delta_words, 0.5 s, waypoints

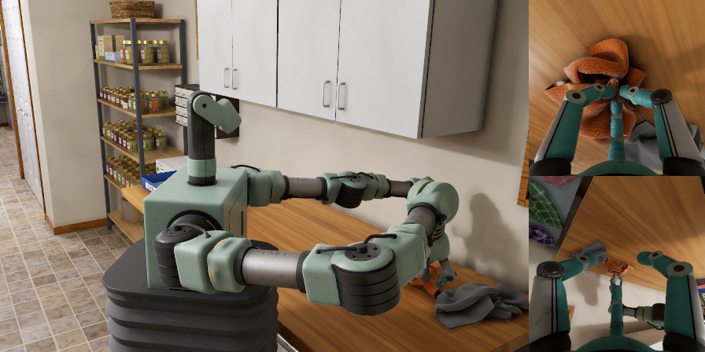R 358 514 1013, 15 87 48, -70 -25 67, 67, tips 0 -41 147, 35 21 146, -36 21 146. L 512 717 1504, -3 100 -2, 89 3 46, 8, tips 0 13 144, 10 -5 143, -10 -6 143. Base. Camera 765, 0 28 96, 100 -1 0

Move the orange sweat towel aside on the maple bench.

R right 0 tipnear 1 open 1t500500500i500500500m500500500 L right 0 tipaway 0 open 7t500502502i504497503m497498502 B500500500
